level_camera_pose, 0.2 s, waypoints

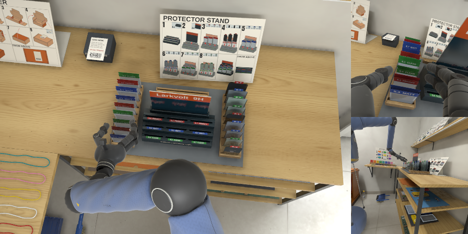R -217 1194 417, 11 42 90, 99 -15 -5, 82, tips 0 -53 177, 15 51 178, -15 51 178. Base. Camera 2200, 0 93 36, 100 0 0
R446799354511542590599485495082t500500500i500500500m500500500 B500500500

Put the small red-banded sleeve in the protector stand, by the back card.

R445805355511542590599485495075t500503500i500497500m500497500
